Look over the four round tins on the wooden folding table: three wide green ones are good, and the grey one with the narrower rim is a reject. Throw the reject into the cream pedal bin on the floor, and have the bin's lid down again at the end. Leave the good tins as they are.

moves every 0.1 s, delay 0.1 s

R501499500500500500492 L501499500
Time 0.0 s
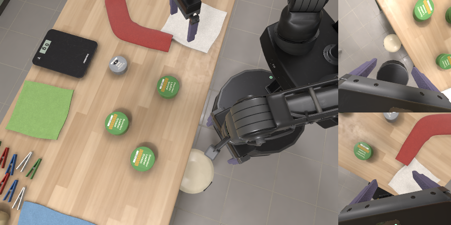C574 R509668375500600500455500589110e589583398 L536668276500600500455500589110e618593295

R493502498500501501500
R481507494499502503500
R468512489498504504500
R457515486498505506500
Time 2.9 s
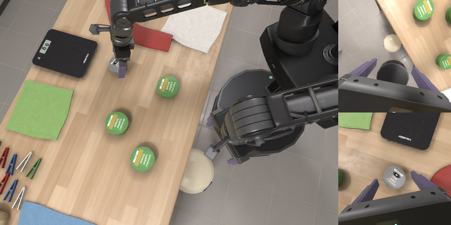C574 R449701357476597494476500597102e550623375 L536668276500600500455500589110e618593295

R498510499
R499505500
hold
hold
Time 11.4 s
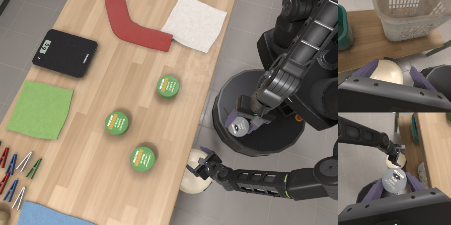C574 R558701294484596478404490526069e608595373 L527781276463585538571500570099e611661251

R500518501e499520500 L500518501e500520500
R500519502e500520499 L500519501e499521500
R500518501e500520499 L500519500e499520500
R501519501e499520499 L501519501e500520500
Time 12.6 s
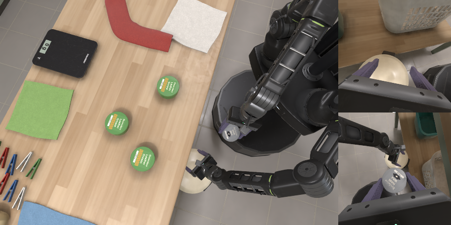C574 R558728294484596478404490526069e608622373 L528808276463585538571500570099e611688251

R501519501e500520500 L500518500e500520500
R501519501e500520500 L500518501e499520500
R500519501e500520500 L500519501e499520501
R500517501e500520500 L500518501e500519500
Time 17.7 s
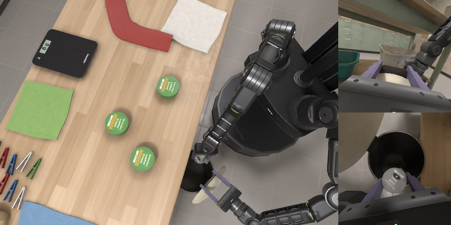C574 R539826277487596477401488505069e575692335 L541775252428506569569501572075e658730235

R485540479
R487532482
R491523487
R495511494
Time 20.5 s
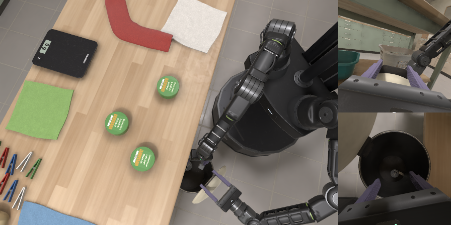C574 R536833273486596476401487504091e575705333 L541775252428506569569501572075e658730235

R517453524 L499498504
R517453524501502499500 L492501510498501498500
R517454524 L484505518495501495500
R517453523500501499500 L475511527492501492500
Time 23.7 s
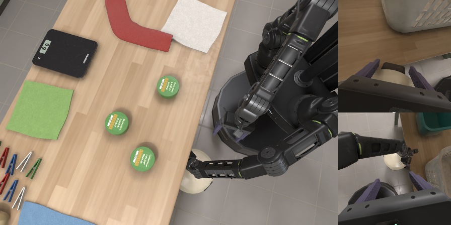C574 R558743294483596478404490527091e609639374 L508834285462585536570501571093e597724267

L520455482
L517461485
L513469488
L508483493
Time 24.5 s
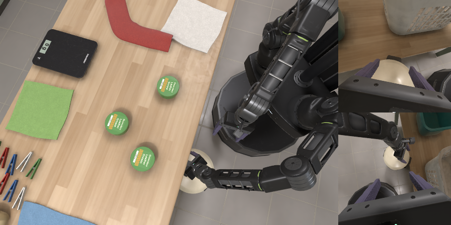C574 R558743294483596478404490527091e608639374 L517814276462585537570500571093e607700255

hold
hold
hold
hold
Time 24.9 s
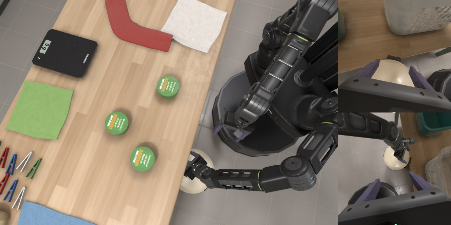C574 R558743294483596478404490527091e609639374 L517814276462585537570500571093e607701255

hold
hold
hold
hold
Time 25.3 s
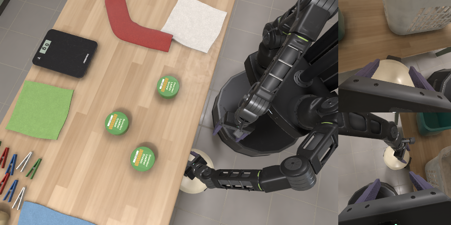C574 R558743294483596478404490527091e609639374 L517814276462585537570500571093e607701255

done
